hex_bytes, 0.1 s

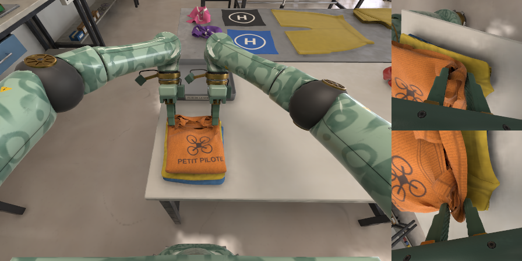R 63 440 364, 0 89 -46, 0 46 89, 24. L -79 438 363, 1 88 -47, -1 47 88, 27. Base. Head 0 54. Camera 515, 0 81 59, 100 0 0

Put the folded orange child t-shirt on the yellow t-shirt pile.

8098227E67F4800801BD780881F7E17D87FE800BCA800800800800800
